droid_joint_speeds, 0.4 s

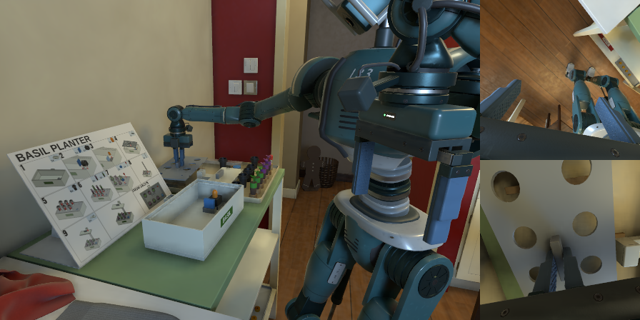R joints 46 57 -27 48 58 -91 93, 460 -613 65, 0 0 -100, -90 43 0, 11. L joints 98 91 -70 139 113 -108 51, 253 329 293, 0 -1 -100, 0 -100 1, 110. Torso joints 474. Base. Camera 507 589 447, -24 -92 -30, -97 25 0

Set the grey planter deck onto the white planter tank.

[-0.22, 0.40, 0.00, 0.69, 0.40, -0.19, -0.33, 1.00, 0.01, 0.00, 0.00, 0.00, 0.01, -0.01, 0.00, 0.00, -0.003, 0.000, 0.000, 0.000]
